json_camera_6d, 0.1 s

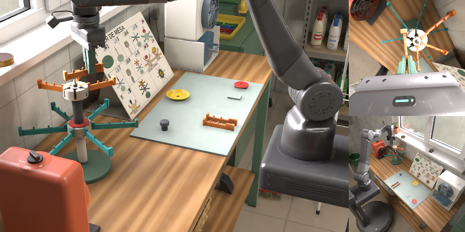R -224 -128 1305, 0 87 49, -55 -41 73, 5. Base. Camera 859, 1 -87 -49
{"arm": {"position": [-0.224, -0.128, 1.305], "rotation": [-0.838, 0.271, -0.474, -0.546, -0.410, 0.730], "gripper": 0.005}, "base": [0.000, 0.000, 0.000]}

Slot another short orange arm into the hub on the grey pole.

{"arm": {"position": [-0.278, -0.120, 1.295], "rotation": [-0.806, 0.286, -0.519, -0.592, -0.395, 0.702], "gripper": 0.000}, "base": [0.000, 0.000, 0.000]}
